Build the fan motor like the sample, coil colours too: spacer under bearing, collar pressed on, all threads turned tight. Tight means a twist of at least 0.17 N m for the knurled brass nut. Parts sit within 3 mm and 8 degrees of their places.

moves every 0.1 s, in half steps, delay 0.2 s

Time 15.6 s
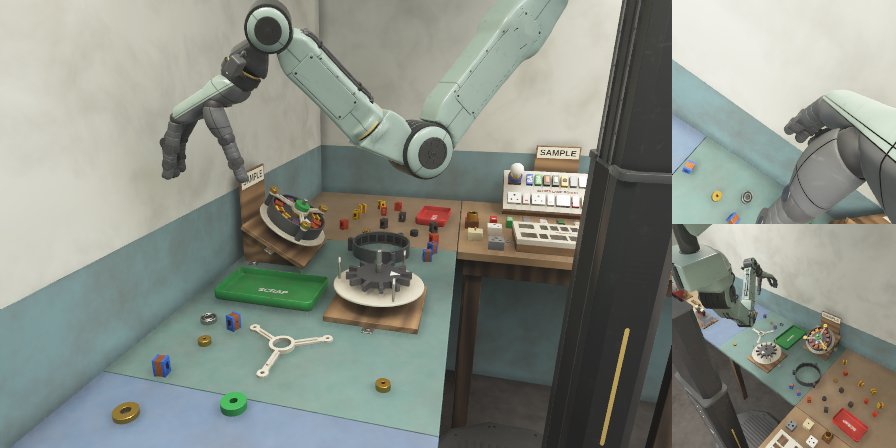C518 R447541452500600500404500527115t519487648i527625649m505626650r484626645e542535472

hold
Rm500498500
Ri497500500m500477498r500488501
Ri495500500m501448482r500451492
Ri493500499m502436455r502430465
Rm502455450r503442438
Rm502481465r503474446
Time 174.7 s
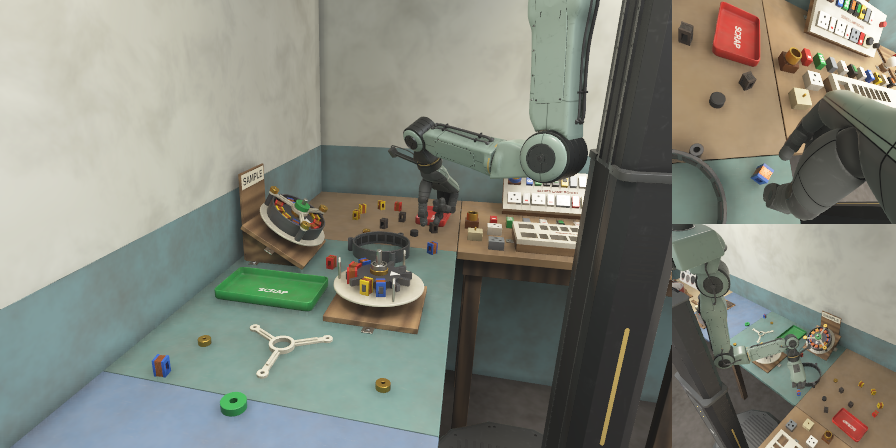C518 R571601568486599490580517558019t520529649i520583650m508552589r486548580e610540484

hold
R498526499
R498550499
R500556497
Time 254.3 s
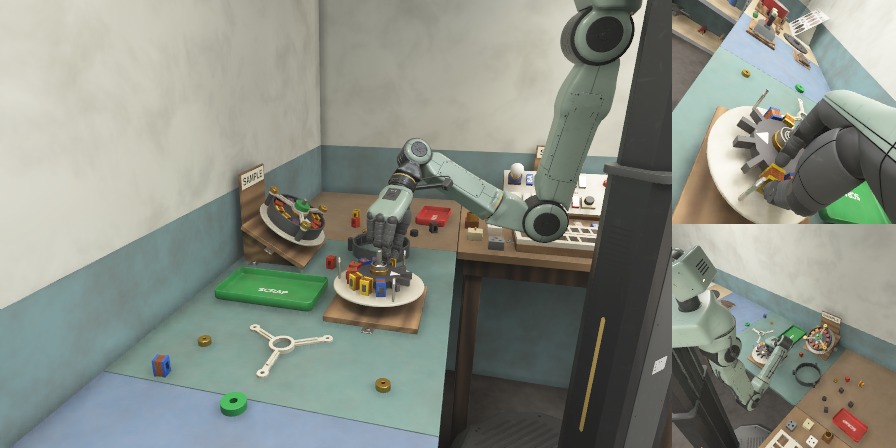C518 R533601502491599485447483417013t520532649i521572651m508554576r486551567e627585522

Rt500493499i499510500m500498508r500499506
R500502500i499507500m500499505r500499506
Rt499500500m499499508r500499506
Rt500503500m499500506r500499506
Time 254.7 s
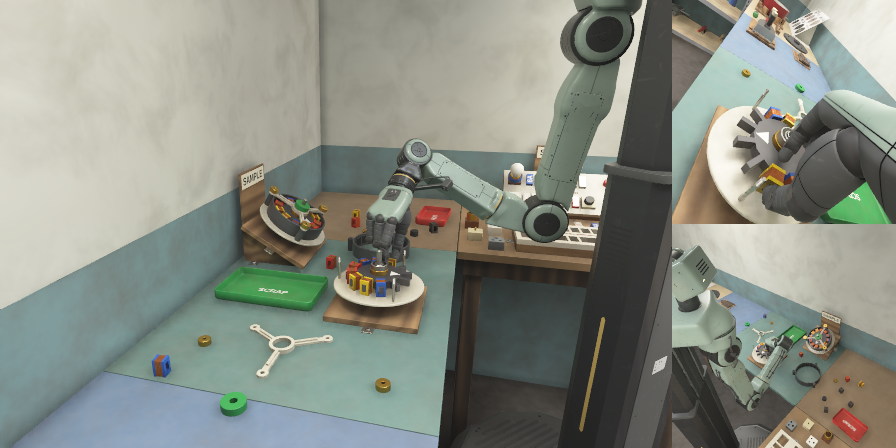C518 R533602502491599485447483417023t520525649i521580650m508553582r487550573e627585522

Rt500504500i499503500m500500506r500499505
Rt500504500i499504500
R500494500m500500502
R500470503500502500500t500501500
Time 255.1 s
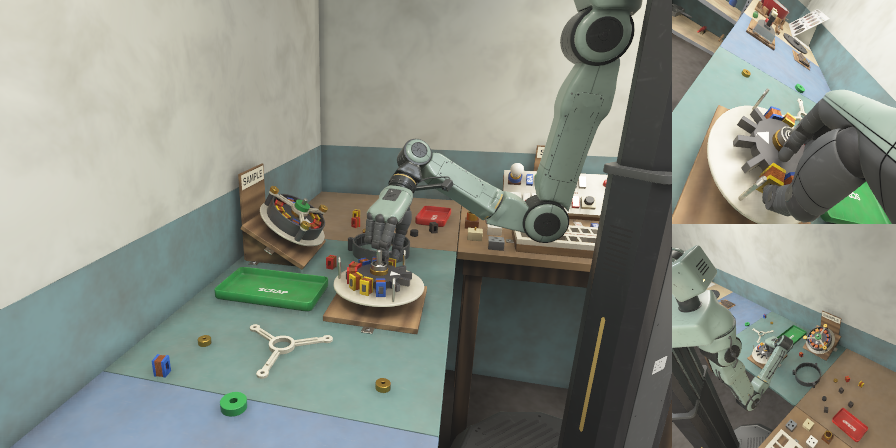C518 R533602502491599485447483417020t520528649i520581650m508552588r487549579e627585522

R499452512500508500500i499504500
R497458533500520500500i500500501
R495474552500532500500i500498500
R497490560500536500500
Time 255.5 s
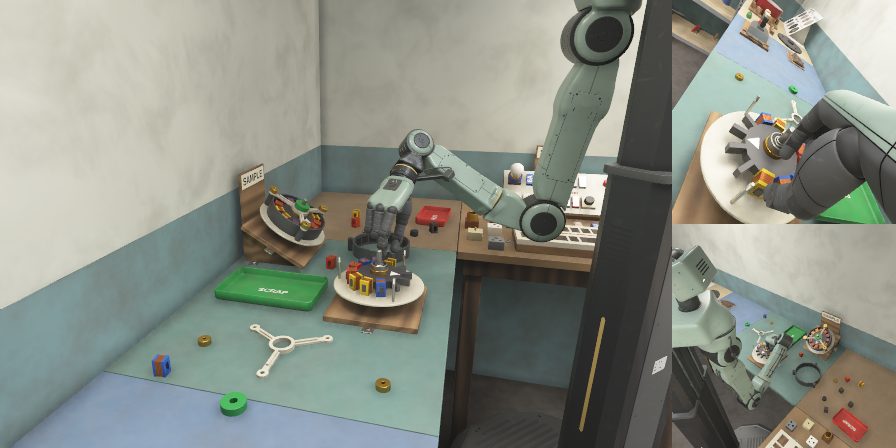C518 R533594506490598486440483422020t519530649i520585650m508552589r487549580e626585523

R497498560500536500500
R495504559500536500500
R495504559502536501500
R495504559502536501500
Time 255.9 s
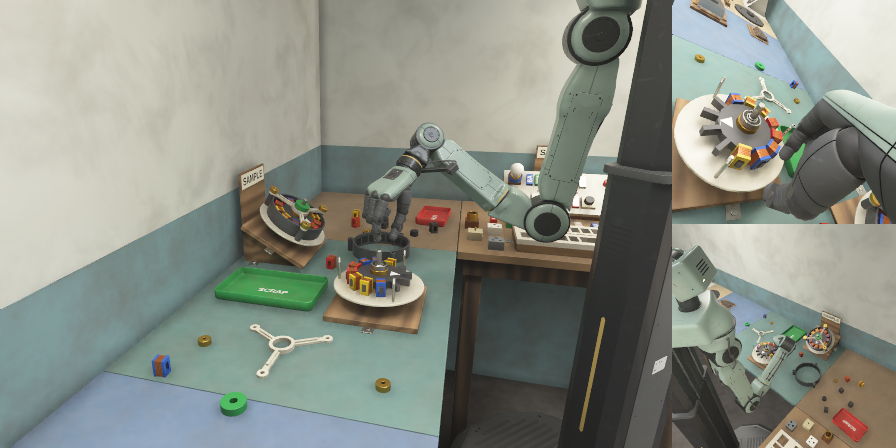C518 R532593519486598488421482441019t519530649i520583650m508552589r487549580e630585523

R497506560502536501500
R495504559502536501500
R495504559500538500500
R496504558500538500500
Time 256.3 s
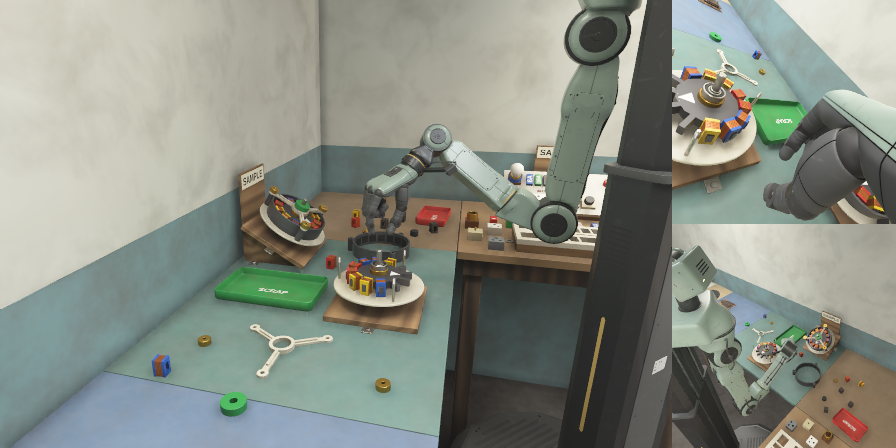C518 R531594533483598493408482465019t519530649i520583650m508552589r487549580e634586522

R496504558502536501500
R495504559502536501500
R495506559502536501500
R495506559502536501500
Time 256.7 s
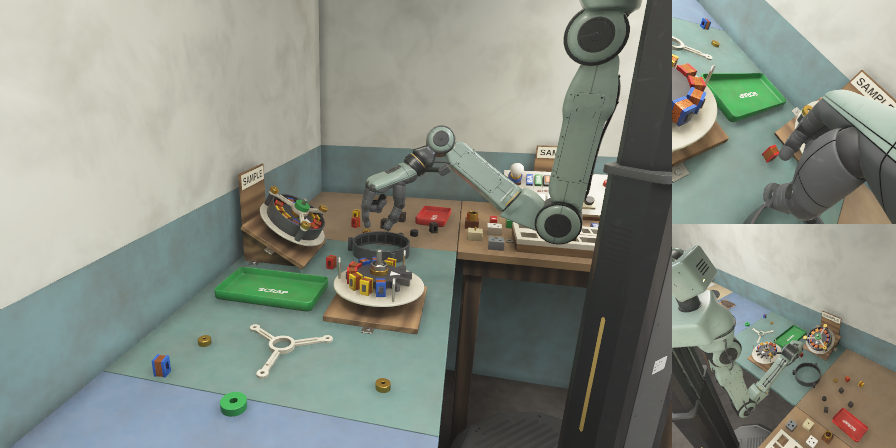C518 R530594546481598497402481492019t519530649i520583650m508552589r487549580e637586521

R495506559502536501500
R495504559502536501500
R493504558503536500500
R493504558503536500500
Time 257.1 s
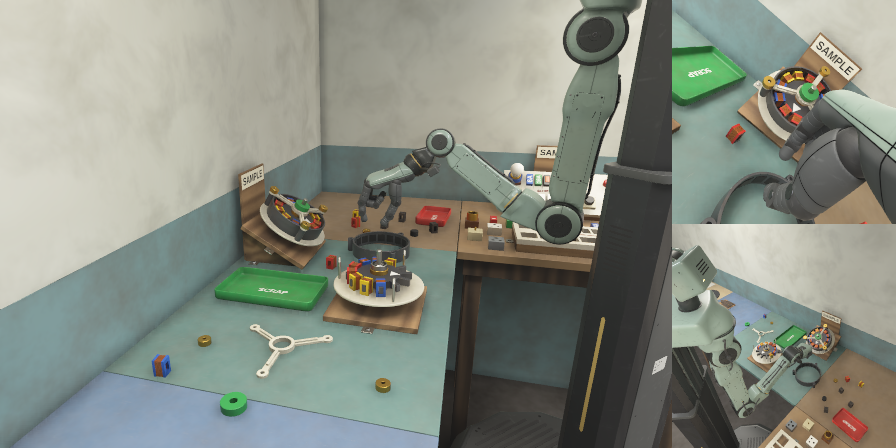C518 R529596560480598502404480519019t519530649i520583650m508552589r487549580e637586521

R493504558502536501500
R493504558502538501500
R493504558503538500500
R493504558503536500500
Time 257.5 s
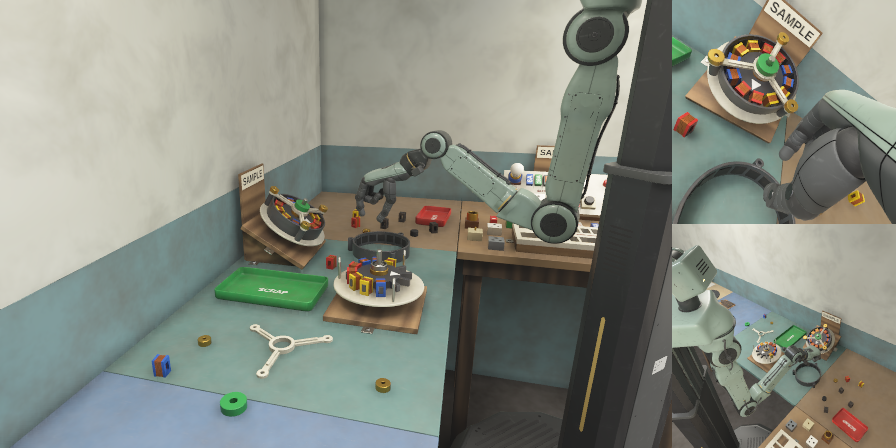C518 R527596573482598508413480545019t519530649i520583650m508552589r487549580e634586523

R492504560502536501500
R493506558503536500500
R493504558503536500500
R493504558503536500500
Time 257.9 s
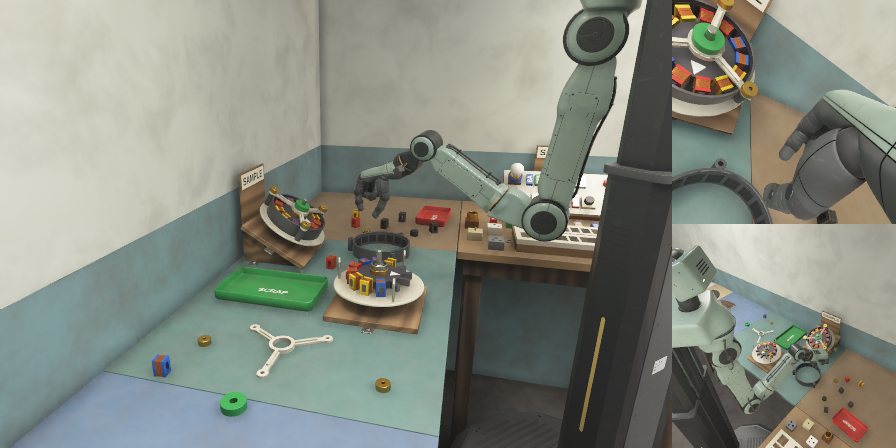C518 R526598587485598514429479567019t519530649i520583650m508552589r487549580e628585526

R492504560501536498500
R492504560500538500500
R492504560502538501500
R493504558503536500500
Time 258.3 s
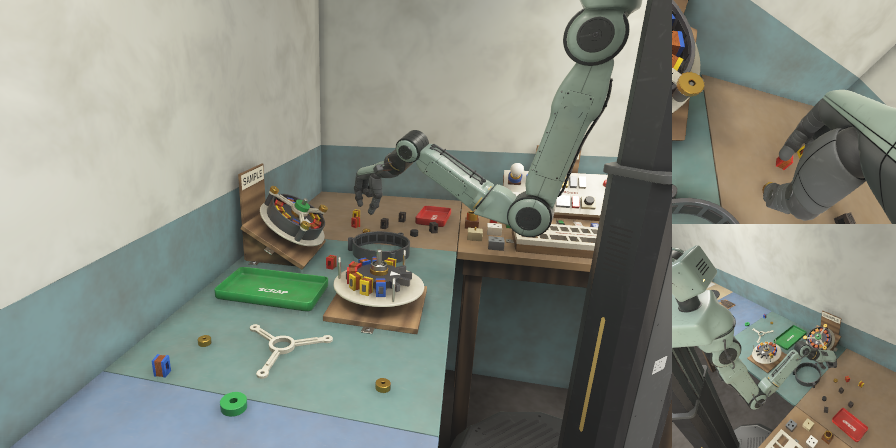C518 R525598600489598517451479584019t519530649i520583650m508552589r487549580e620583530

R492502560503536500500
R492504560501536498500
R492504560501536498500
R492504560503536500500
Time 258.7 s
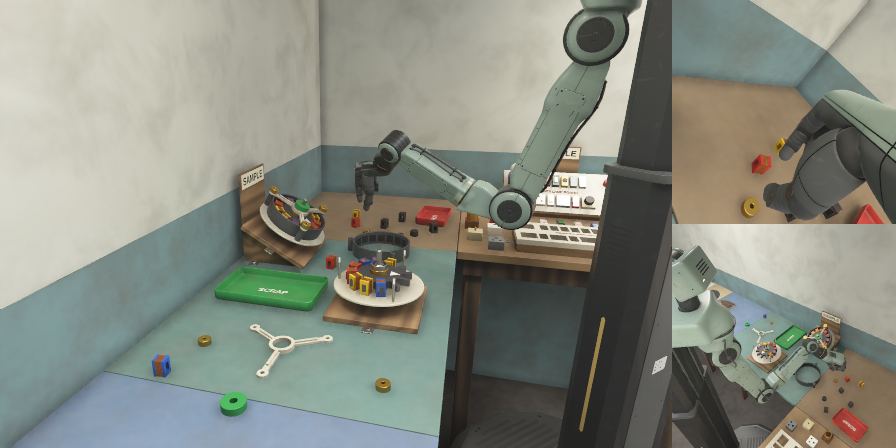C518 R524599613494598520476479595019t519530649i520583650m508552589r487549580e610580536

R492504560503536500500
R495504559501536498500
R494502561501536498500
R494502561502536501500
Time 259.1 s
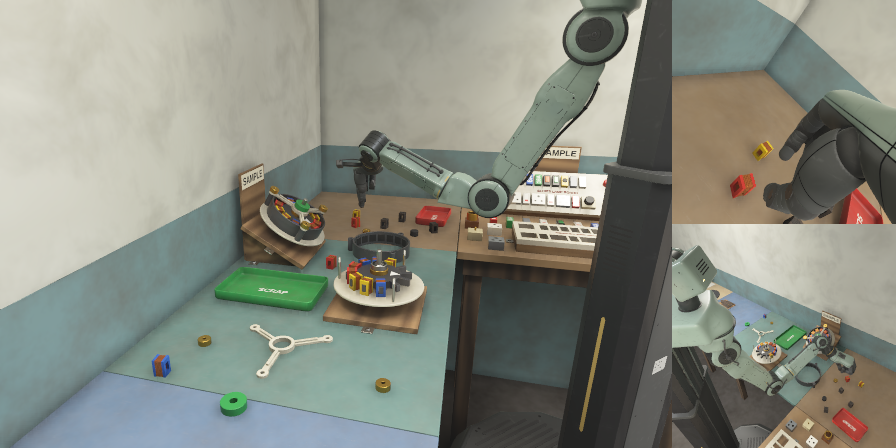C518 R523600627501598522503478597019t519530649i520583650m508552589r487549580e598574543

R492502560502536501500
R492504557501536498500
R493502555501534498500
R496502545500526500500
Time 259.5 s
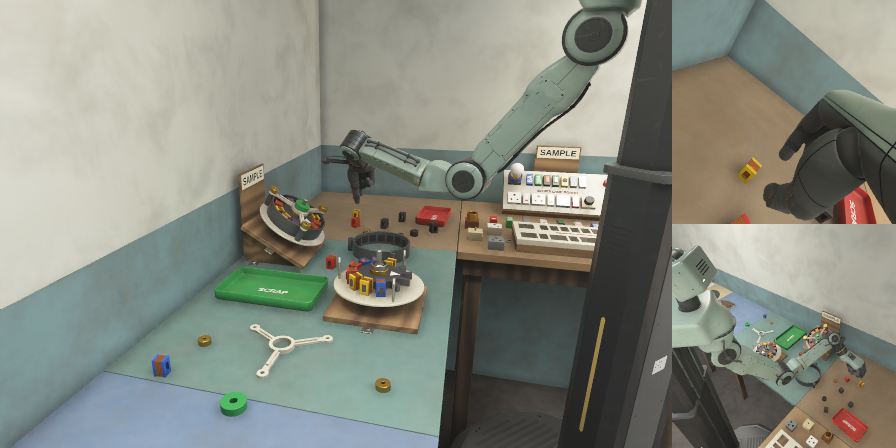C518 R521601640507597521530477593019t519530649i520583650m508552589r487549580e585563553

R498500532500518500500
R501500516
hold
hold
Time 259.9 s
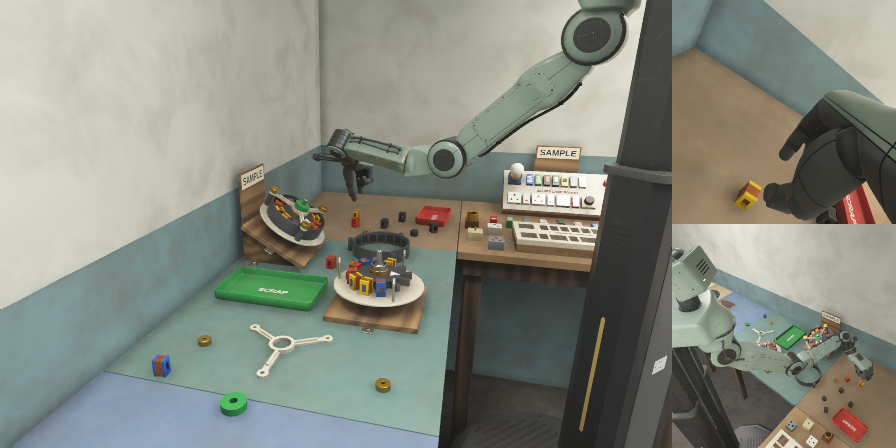C518 R521602648510597520543477587019t519530649i520583650m508552589r487549580e578554560

hold
R496526499
R496550499500502500500
R497554498
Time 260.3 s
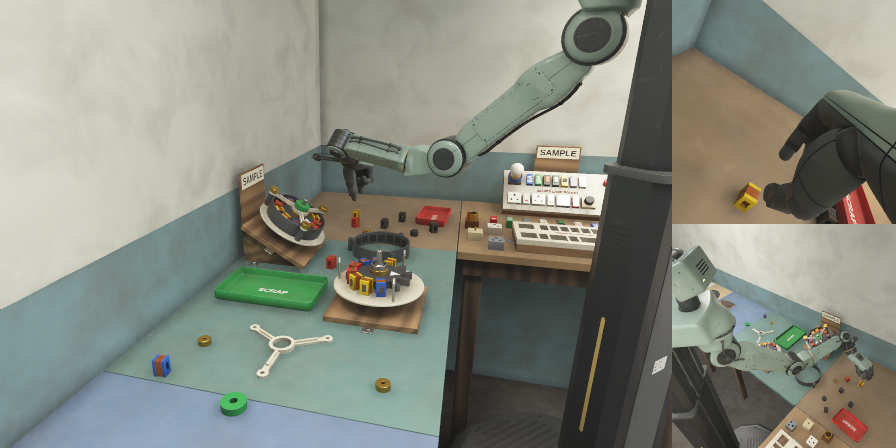C518 R521604648510597520543477587019t519530649i520583650m508552589r487549580e578554560

R498548499502500501500
R498540499
R500528500
R500514500
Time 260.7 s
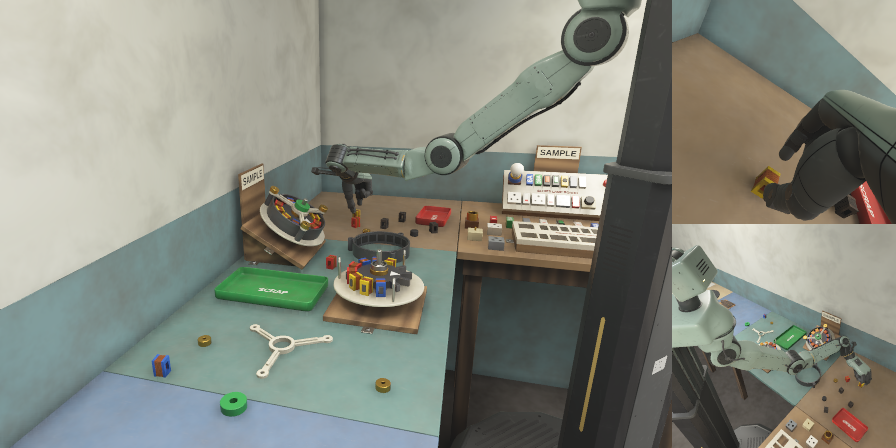C518 R520615647510597521544476587019t519530649i520583650m508552589r487549580e576552561

hold
R500500500
hold
Rt500501500i500498500
R500498500t500504500i501495500
hold
Rt500504500i501495500
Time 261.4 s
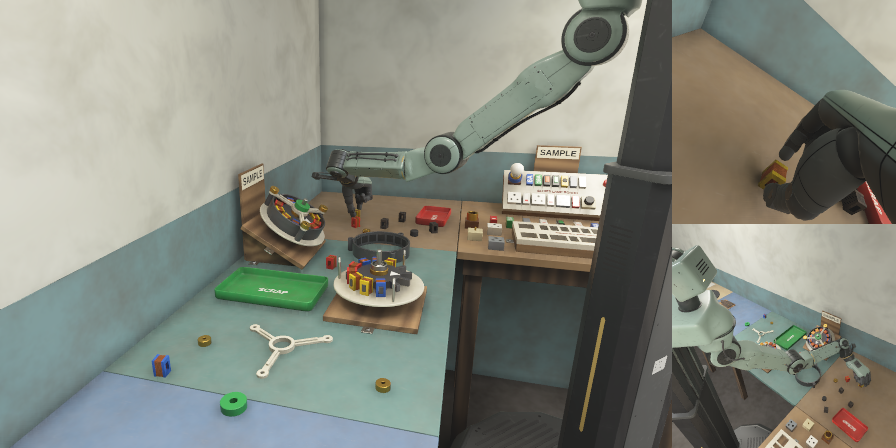C518 R520617647510597521544477587018t520530649i520582650m508552589r487549580e576552561

Rt500504500i500495500
Rt500504500i500495500
Rt500504500i500495500
Rt499500500i500498500
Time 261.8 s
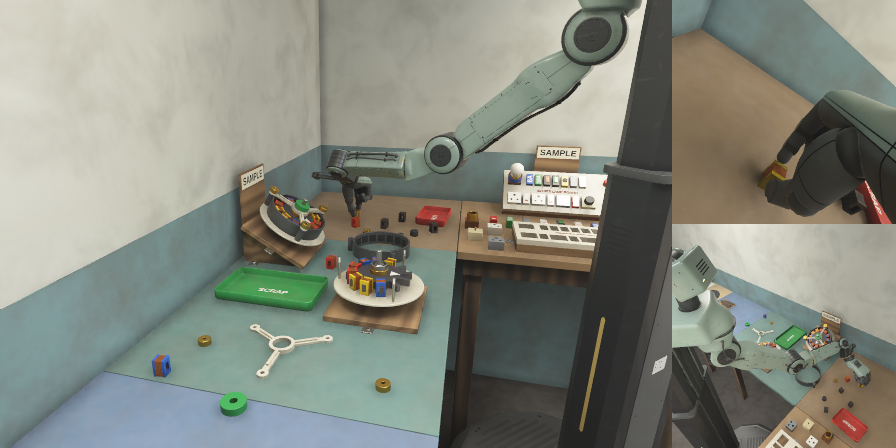C518 R520617647510597521544477587010t520535649i521576650m508552589r487549580e576552561

Rt500504499i501495499m500500499r500500499
Rt500507498i501492497m500500496r500500496
Rt501507498
R500496500t501509498i501492498m500500496r500500496
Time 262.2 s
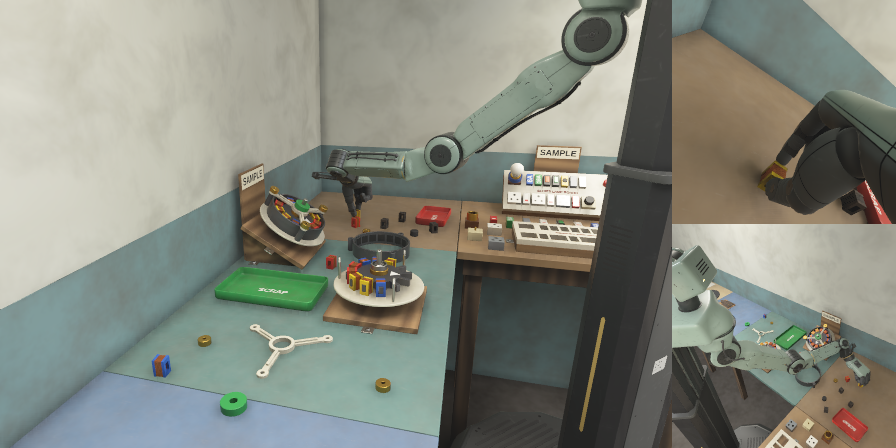C518 R520616647510597521544477587008t519536649i521574651m508552589r487549579e576552561

R500486500m500500496r500500497
R501464498m500500496r500500497
R502446494500496500500m500500496r500501497
R503448480500490500500
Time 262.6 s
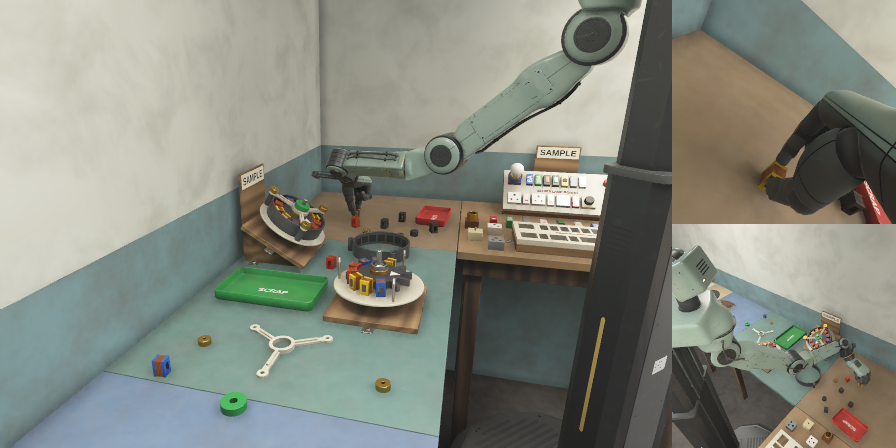C518 R520614647510597521544477587007t519537649i521573650m508553583r487549574e577553560

R507458468498484499500t501508498m500500496r500501497
R509464462500482497500
R509474452501478498500m500501497r500501497
R511486440500470500500
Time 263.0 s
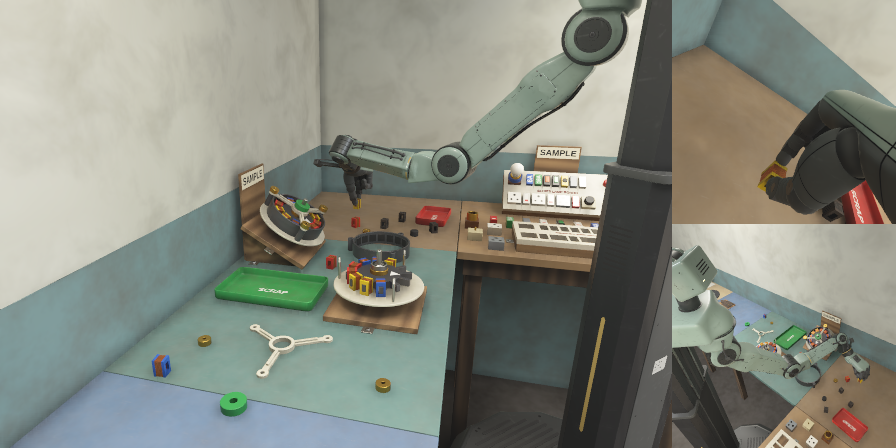C518 R521603642508597521536477591007t519537649i521573650m508553578r487550570e583561554

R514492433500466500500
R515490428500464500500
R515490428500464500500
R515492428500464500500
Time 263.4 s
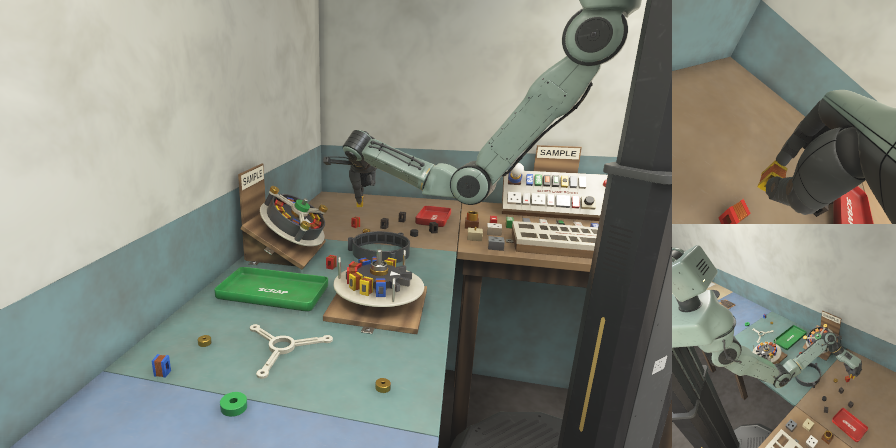C518 R523600629503597523514476596008t519537649i521573650m508554576r487551568e596573543

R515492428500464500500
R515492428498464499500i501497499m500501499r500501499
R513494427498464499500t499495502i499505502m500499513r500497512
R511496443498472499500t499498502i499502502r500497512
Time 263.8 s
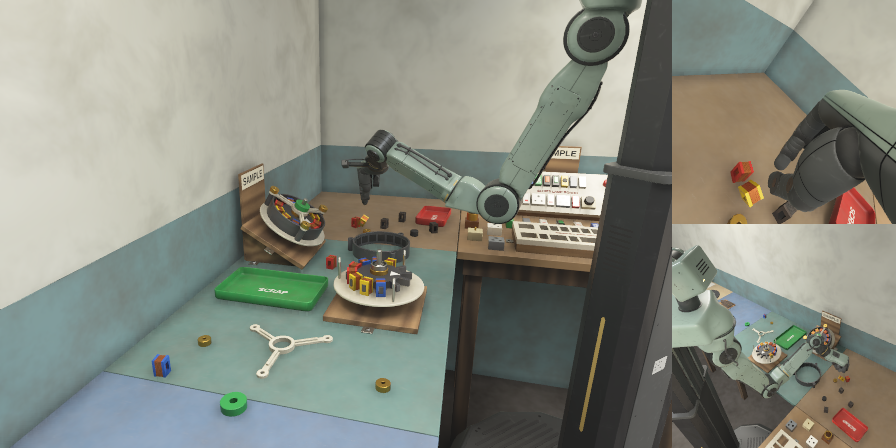C518 R526597613496597524487476596000t521544647i522566648m508554576r487551568e610580534

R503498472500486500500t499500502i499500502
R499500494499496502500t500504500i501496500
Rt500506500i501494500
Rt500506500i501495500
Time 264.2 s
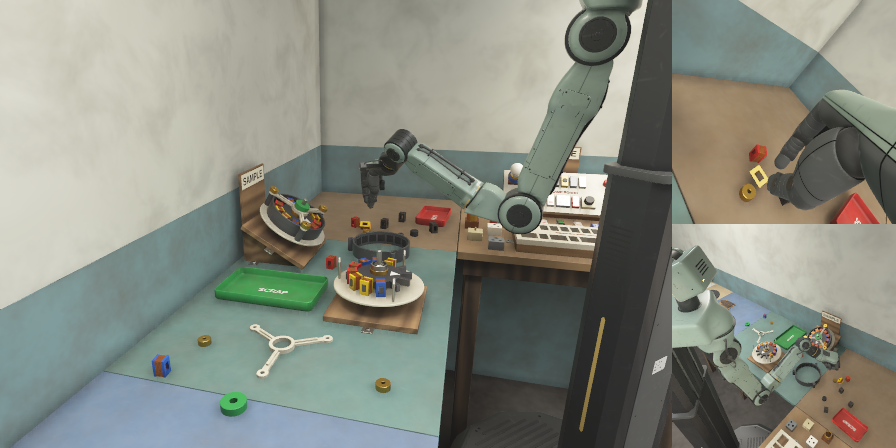C518 R528596603493597523471476592000t519542649i522568651m508552589r487548579e617583530

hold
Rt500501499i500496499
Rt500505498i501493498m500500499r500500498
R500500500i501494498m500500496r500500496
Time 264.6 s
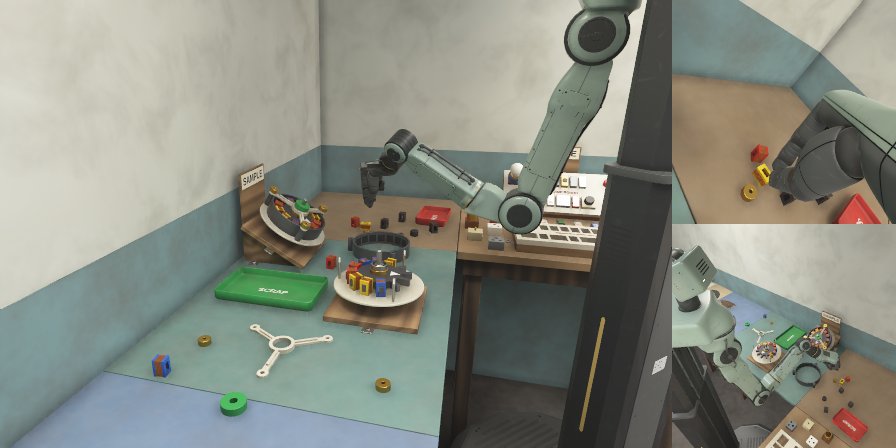C518 R528596603493597522471476593000t520547649i522564651m508553589r487548580e617583530

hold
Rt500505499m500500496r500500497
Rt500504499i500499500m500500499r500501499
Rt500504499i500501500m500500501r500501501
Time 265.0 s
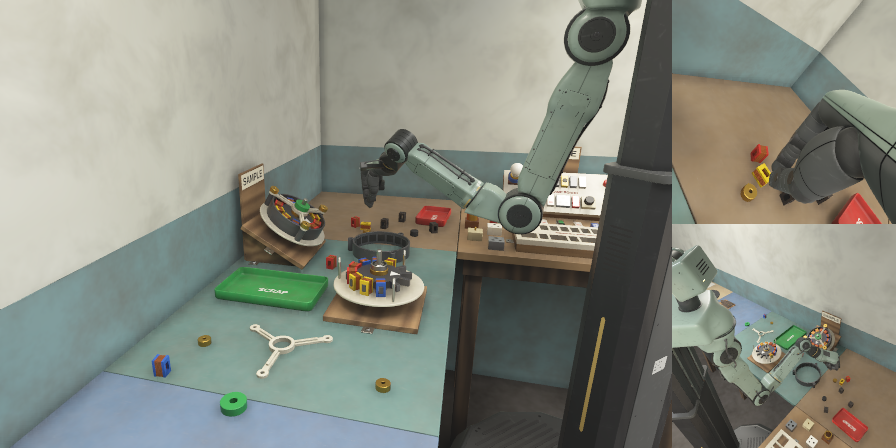C518 R528596603493597522471476593000t519546649i523560650m508553585r487548576e617583530

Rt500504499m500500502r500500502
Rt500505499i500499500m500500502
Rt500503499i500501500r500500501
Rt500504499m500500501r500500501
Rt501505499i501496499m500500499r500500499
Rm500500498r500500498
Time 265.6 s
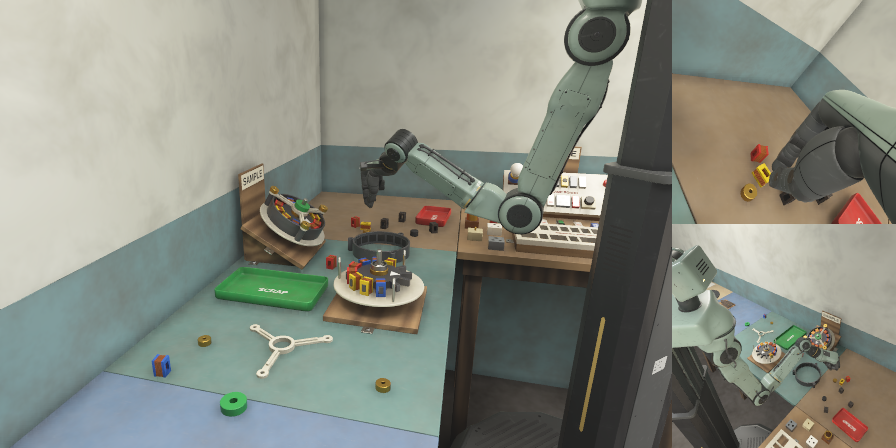C518 R528596603493597522471476593000t519547649i523563650m508553587r487549577e617583530

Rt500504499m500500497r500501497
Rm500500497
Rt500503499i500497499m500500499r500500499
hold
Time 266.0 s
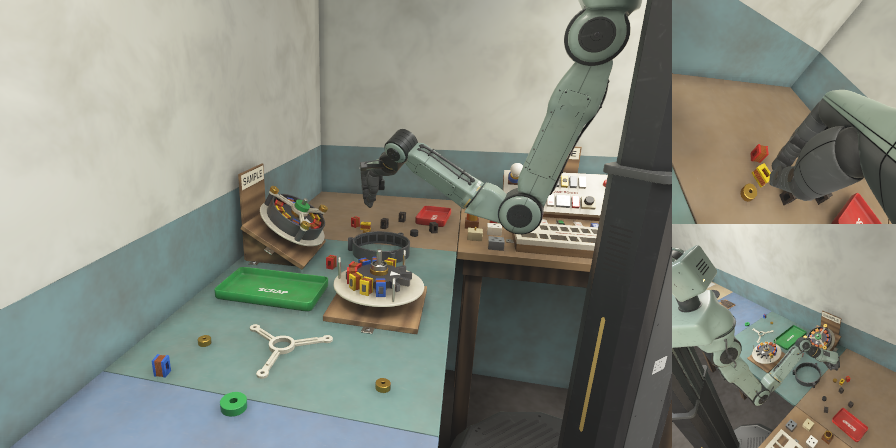C518 R528596603493597522471476593000t519548649i523563651m508553584r487549575e617583530

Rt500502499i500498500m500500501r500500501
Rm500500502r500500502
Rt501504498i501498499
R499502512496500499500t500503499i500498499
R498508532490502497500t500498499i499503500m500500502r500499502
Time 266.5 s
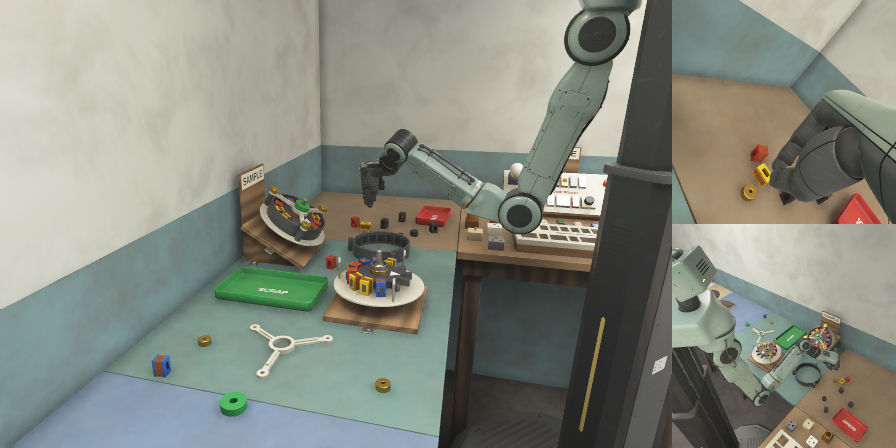C518 R528596603493597522471476593000t519548648i523563650m508553585r487549576e617583530

R497514553482504494500t500493500i499508500m500500504r500499503
R495518569476504492500t500492500i499509500r500499503
R495518569475504493500r500500502
R497514553481504495500
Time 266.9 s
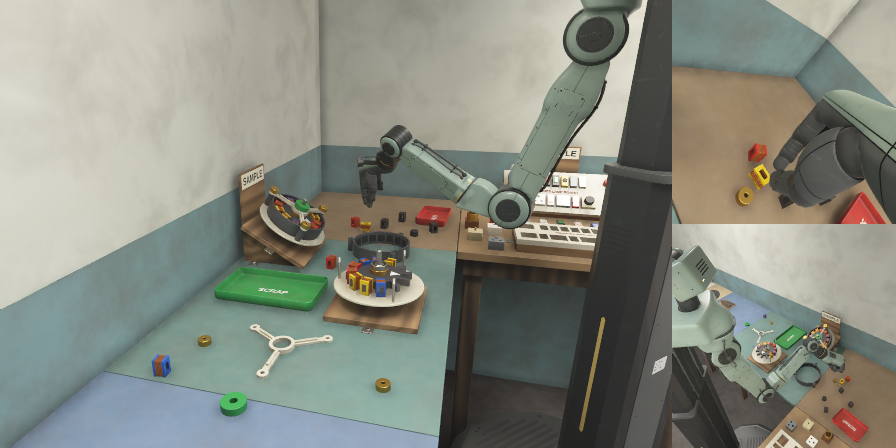C518 R528599611496599512472487595000t519544648i522568650m508552588r487548578e612581535

R500506530490502497500
R501500511
Rt501501501i500499500
hold
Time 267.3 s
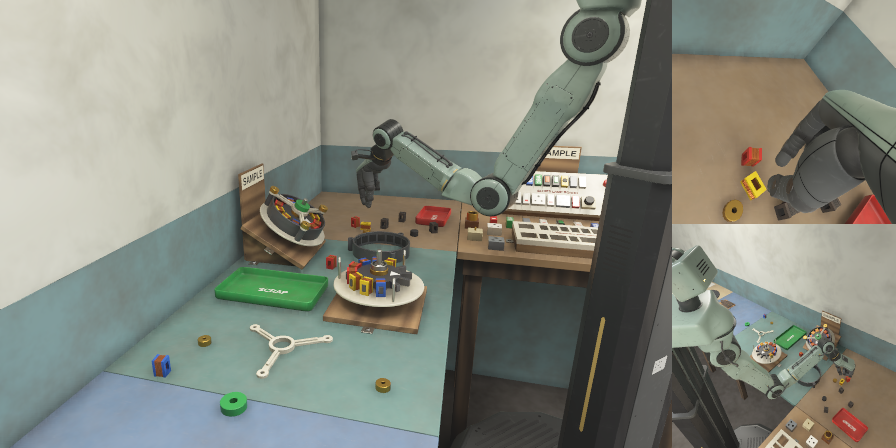C518 R527601620500600500474500596004t519540648i522573650m508553589r487548580e604576545

hold
R500522500500502500500t500502500i500497500
R500544500t500506500i500495500
R498552499i501495500
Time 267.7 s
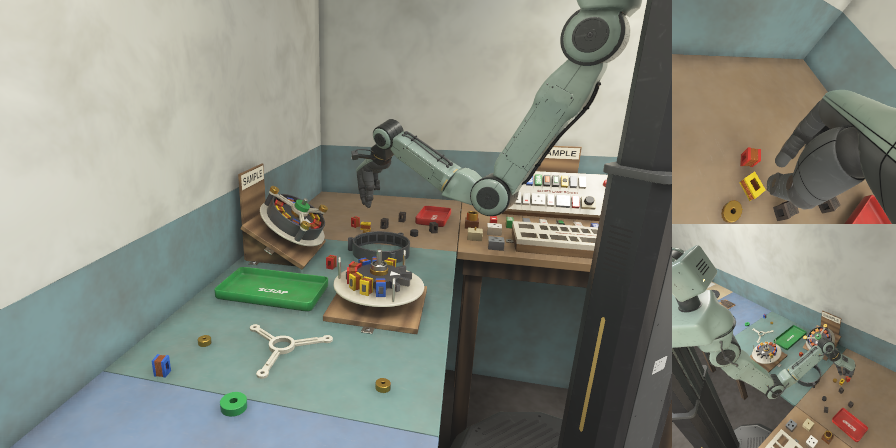C518 R527603621500600500474500597002t520541649i522571650m508553589r487548580e605576545

R498548499t500506500i501494500
R500536500t500506500i501494500
R502526501t500504499i500496499m500500499r500500499
R502518501t500506498i500494498m500500497r500500497
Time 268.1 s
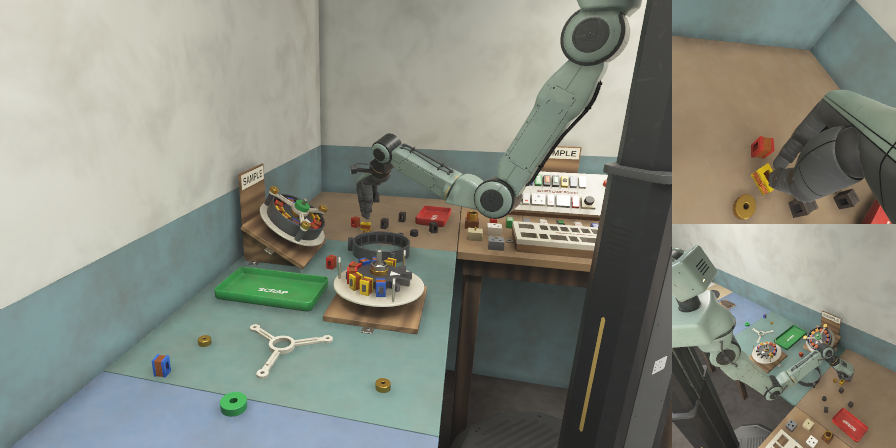C518 R527613620500600500474500597000t520548649i522565651m508553589r487548580e607577543

R500514500m500500496r500500497
R500508500m500500496r500500497
R503508502i501495499m500500497r500501497
R509508512m500500498
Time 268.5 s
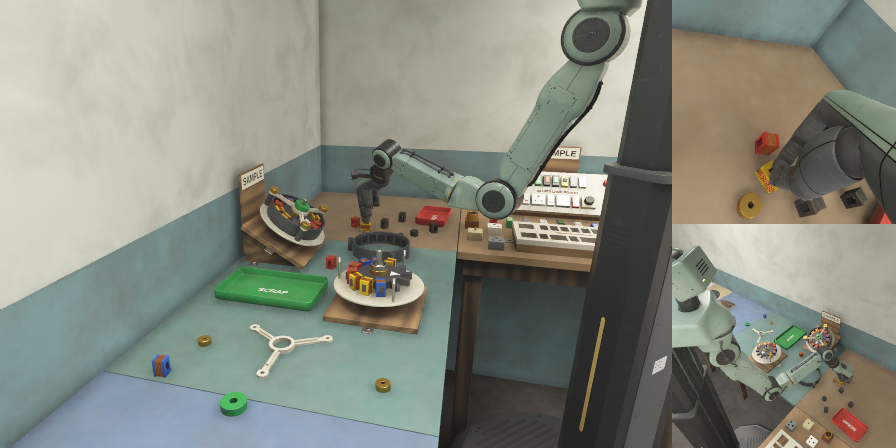C518 R527616621500600500474499597000t519549649i522563650m508553585r487548577e607578543

R515508519m500500498r500501498
R520508523
R522506524t500505499i500497499m500500501
R517500521r500499501
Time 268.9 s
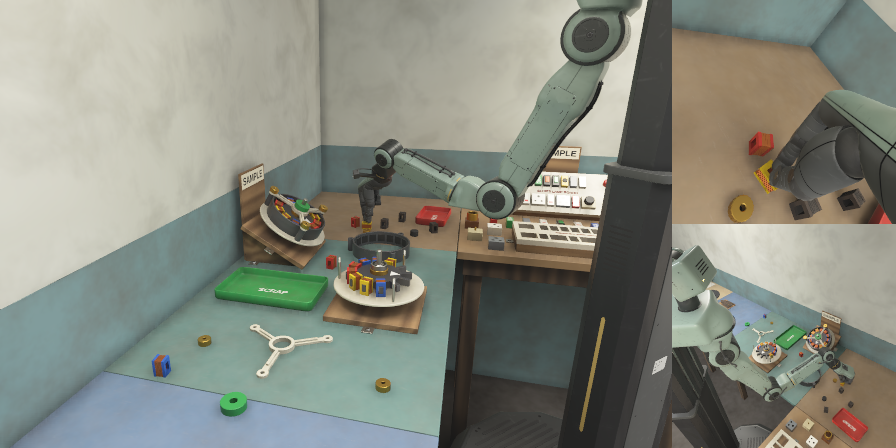C518 R530616624499600500474500597000t520548649i523563651m508553583r487550574e608578544

R513490515m500500502r500499502
R507476508t500504499i500499500m500500503r500499503
R502466504m500500503r500500503
R500476500m500500503r500500503
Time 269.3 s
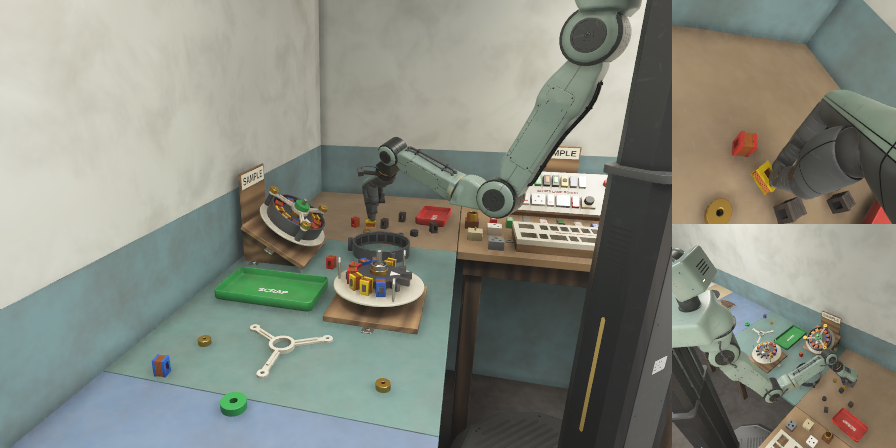C518 R532613627500600500474500597000t519547650i522562650m508553585r487549576e609577546

R500492500t501505499i501496499
Rm499500500r501500500
Rm500500499r500500499
Rt500504499i500497499
hold
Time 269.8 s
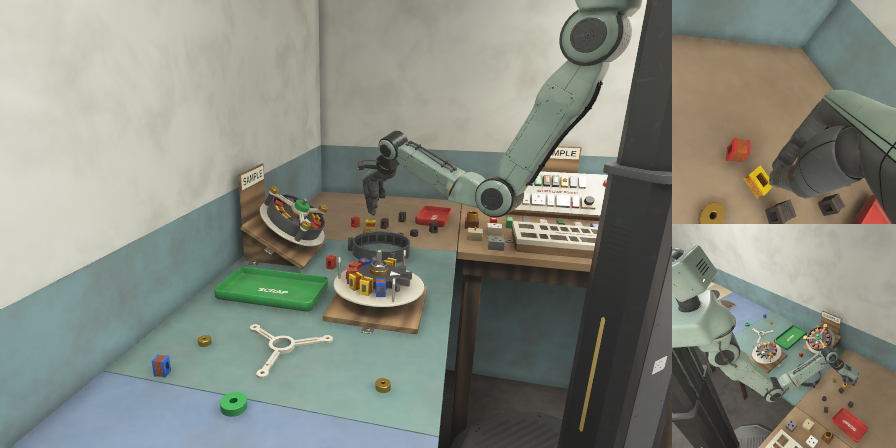C518 R532610627500600500474500597000t519548650i522563651m508553587r487549578e608577546

Rt500503499i500498500m500500501r500500501
Rt500502499i501500500
Rt500504498i500498499m500500502
Rt501504498i501496499m499500500
Rt501506498i501495498m500500498r500500498
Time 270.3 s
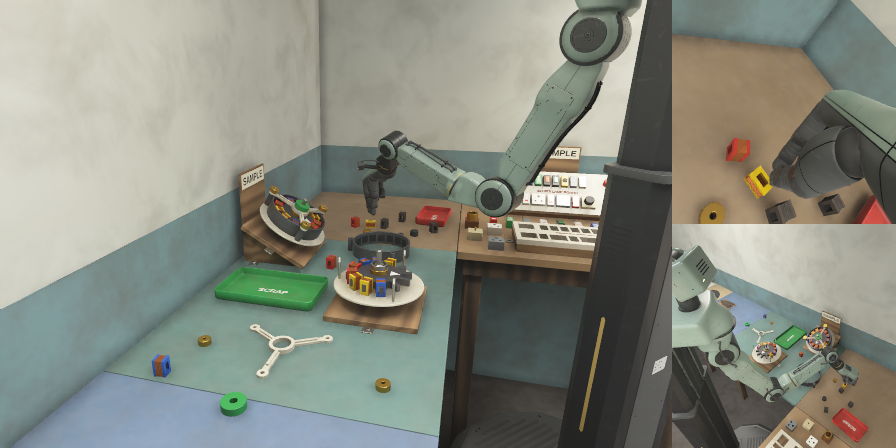C518 R532610627500600500474500597000t519549649i522564651m508553589r487549578e608577546

R500496500t501505499i501495499m500500497
R500482500501496498500t500497500i499503500m500500499r500500499
R500472500501490496500t500485500i498514500m500500502r500500502
R498480499500478493500t500479500i497521500m500500503r500500503
R497494498504470491500t500482500m500500503
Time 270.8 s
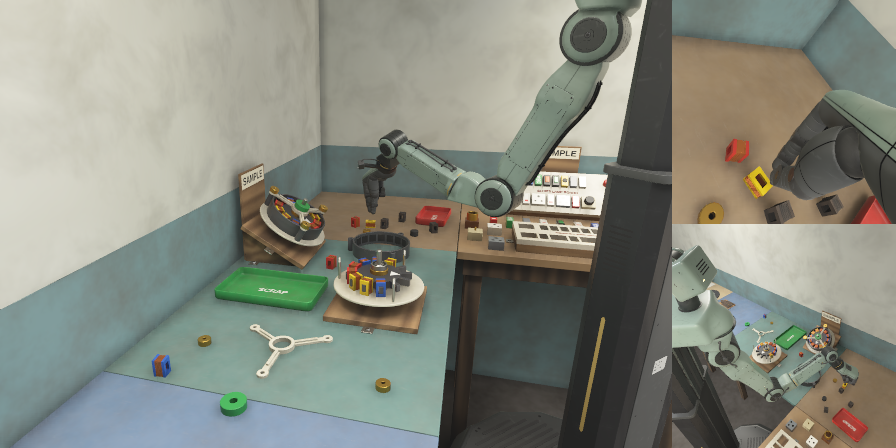C518 R532609627500600501473499596000t519548649i522564651m508553586r487549577e608577546

R498500499506466489500
R500502497504466491500i499503499
R500500497504466491500t500499500
R500502497506466492500
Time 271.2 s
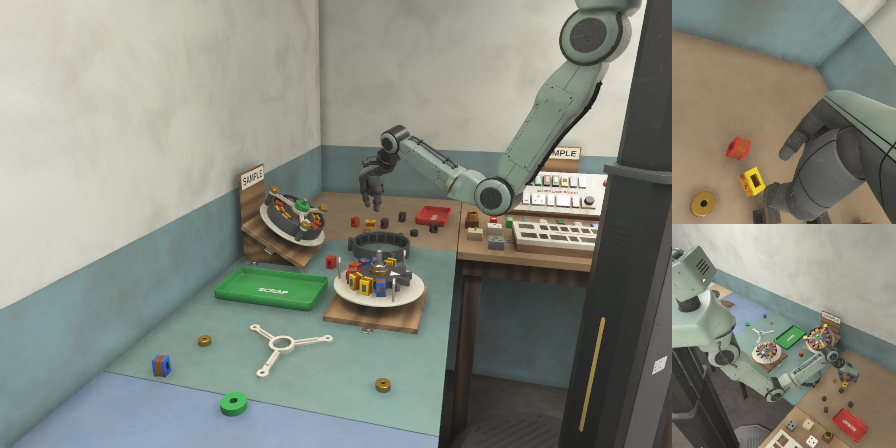C518 R532606627508600505451500587022t519527649i520585651m508553590r487549580e608577547

R500502497506466492500
R500502497507466490500t500501500
R500500497508468493500
R500502497509468494500
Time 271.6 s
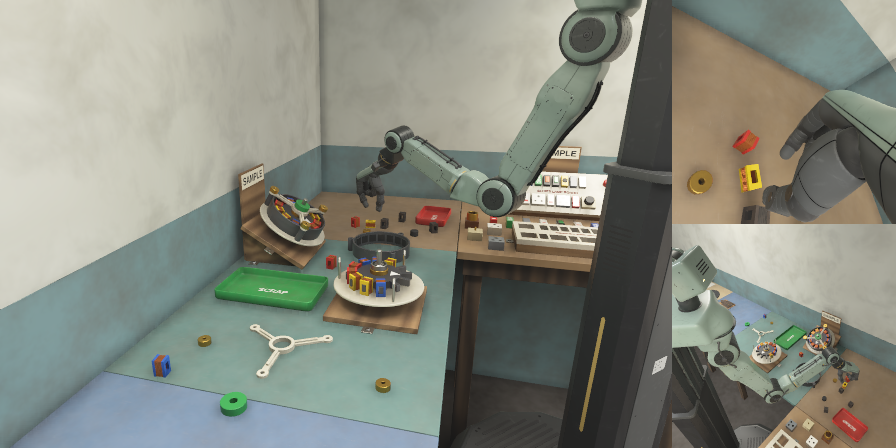C518 R532607627512599512430500571023t519527649i520585650m508553590r487549580e610577547

R500502497509466494500
R500502497509466494500
R501502496509466494500
R501502496509466494500
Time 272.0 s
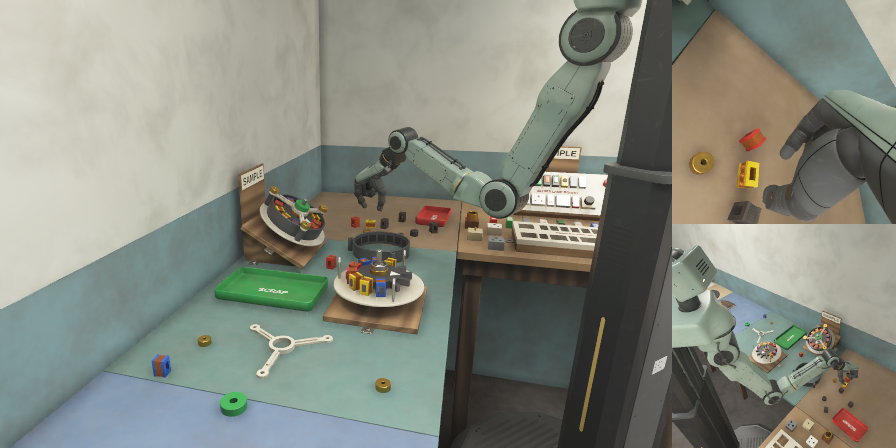C518 R532607627513597522414500551022t519528649i520585650m508553590r487549580e612578546

R502502497510466497500
R502502497510466497500
R502502497511466499500
R501502498511468499500
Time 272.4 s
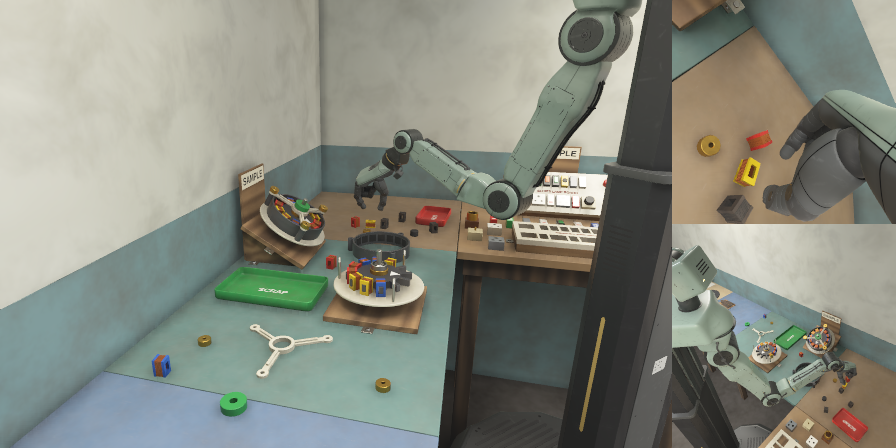C518 R532607626509594533404500526022t519528649i520585650m508553590r487549580e615579546

R502502497511468499500
R502502497510466500500
R504504498510466500500
R504504498510466500500
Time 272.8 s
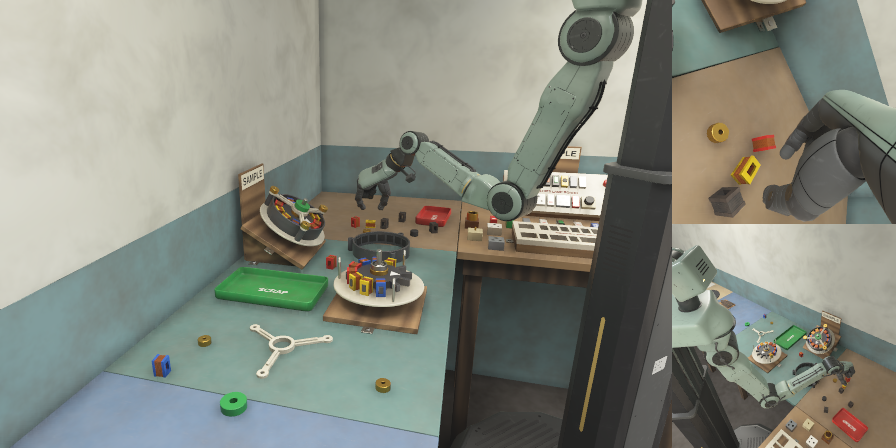C518 R532607626500591542400500501022t519528649i520585650m508553590r487549580e617580545

R504502498510466503500
R503502500510466503500
R503502500510466503500
R503502500509466504500
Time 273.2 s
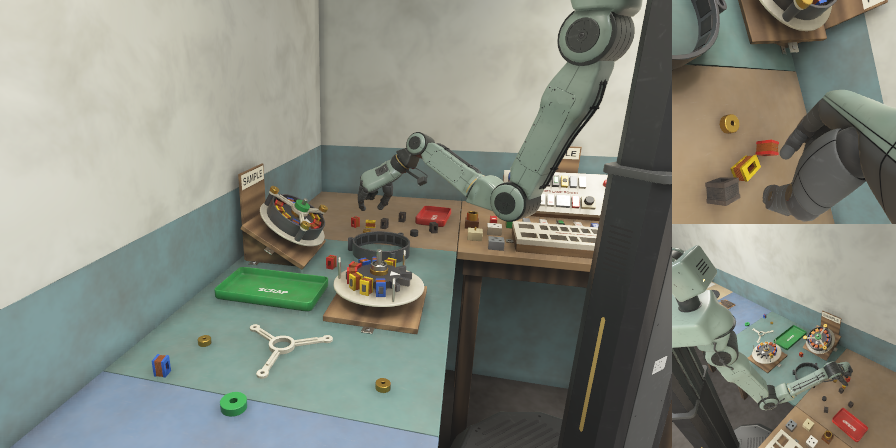C518 R532608626487587548403500474022t519528649i520585650m508553590r487549580e619580546

R504502501509468504500
R504502501509466504500
R504502501511466506500
R504504498510466507500
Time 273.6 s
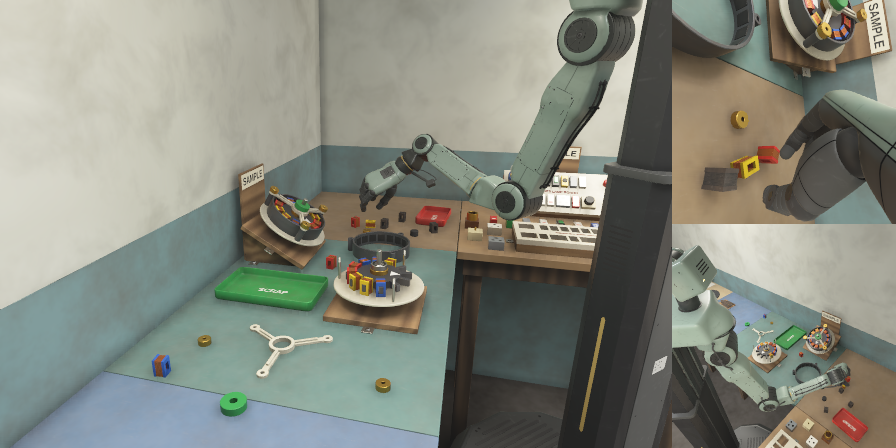C518 R532608626472582550413500450022t519528649i520585650m508553590r487549580e620580548

R504502501507466508500
R503502502507466508500
R503502502507468508500
R504504501507466508500
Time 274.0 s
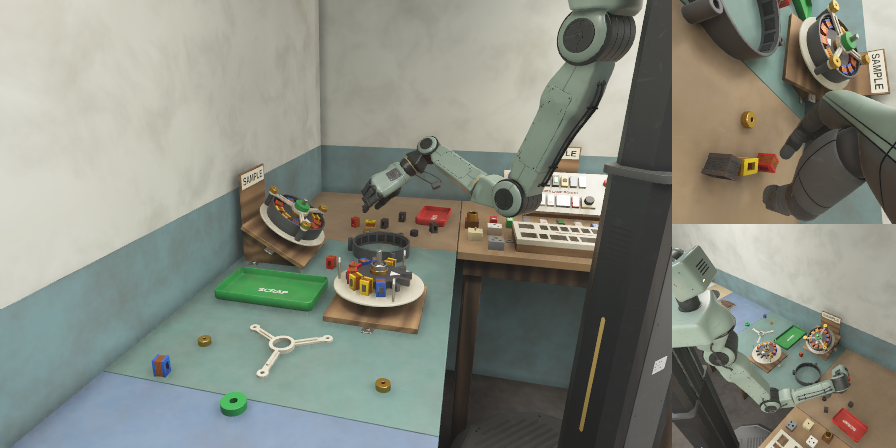C518 R533608626454576545429500429022t519528649i520585650m508553590r487549580e620578553

R503504502507466508500
R503504502506466509500
R505502504504466508500
R505504504504466508500
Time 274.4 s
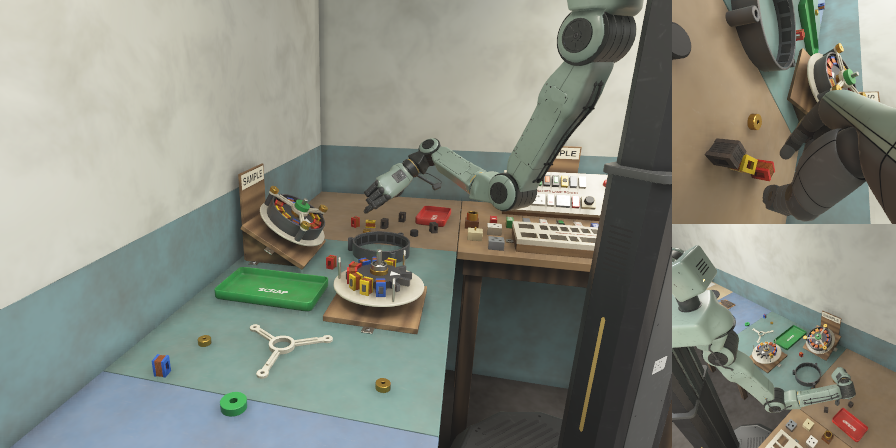C518 R533609625439571536450500413022t519528649i520585650m508553590r487549580e619575559

R502504504503468510500
R502502504503470510500
R500500503502474507500
R500500503501482506500
